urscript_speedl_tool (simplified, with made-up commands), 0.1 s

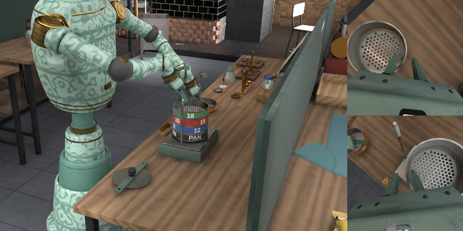R 56 675 1771, 45 86 23, 45 0 -90, 32. L 172 823 2086, 50 87 6, 12 0 -99, 38. Base. Camera 888, 1 39 92, 100 -2 0

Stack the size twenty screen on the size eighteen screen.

right: speedl(in_tool([-0.031, 0.067, -0.157, -0.09, 0.01, 0.14]), a=5)
right: rq_move(182)
left: speedl(in_tool([0.001, 0.003, 0.067, 0.00, 0.00, 0.00]), a=5)
left: rq_move(167)
set_base([0.000, 0.000, 0.00])
